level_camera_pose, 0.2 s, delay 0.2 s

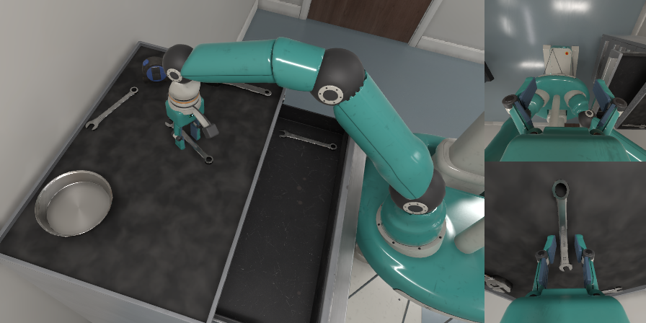R -78 712 533, 0 100 0, -74 0 -68, 34. L 457 479 -27, 0 100 0, -96 0 29, 96. Camera 1687, 6 83 55, 100 -8 0
R480678383500600500426500432034 L614620243500600500404500529096

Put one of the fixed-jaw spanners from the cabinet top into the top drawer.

R480680383500600500426500432000
